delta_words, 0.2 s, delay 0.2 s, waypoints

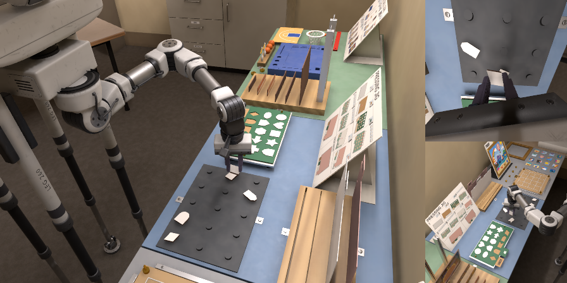R 16 713 744, 1 100 0, -100 1 9, 27. Base. Camera 786, -5 63 78, 100 8 0

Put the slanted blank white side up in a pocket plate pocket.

R right 20 away 120 cw 12 close 27 B500500500
